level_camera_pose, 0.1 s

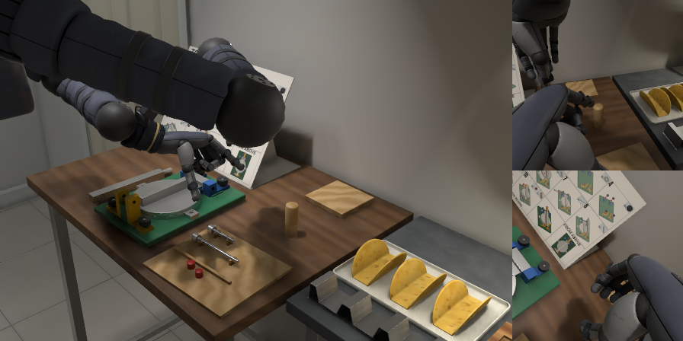R -43 477 1096, 0 100 0, 40 0 92, 38, tips 15 21 125, 21 73 125, 4 74 125, -12 74 122, -27 76 109. L -72 516 968, 55 77 -33, -69 19 -70, 72, tips 15 12 123, 15 -106 124, 6 -44 74, -10 -40 66, -21 -39 60. Base. Camera 699, 0 46 89, 100 0 0
R489619524500600500540500592038t500500500i500500500m500500500r500500500l500500500 L482629492555577467431519430072t500500500i500500500m500500500r500500500l500500500 B500500500

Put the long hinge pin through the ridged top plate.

L477636496542588479431516429072m500501500
